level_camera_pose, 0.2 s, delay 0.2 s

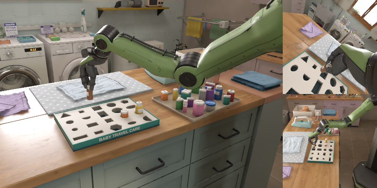R -189 335 865, -1 100 2, -65 -3 76, 9, tips 15 34 124, 24 58 125, 6 59 124, -10 43 56. Base. Camera 467, 1 39 92, 100 -2 0
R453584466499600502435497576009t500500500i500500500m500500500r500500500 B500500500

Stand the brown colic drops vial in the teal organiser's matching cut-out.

R453584466498600502435497576000t501510497i499494498m500496498r500499501 B502500581
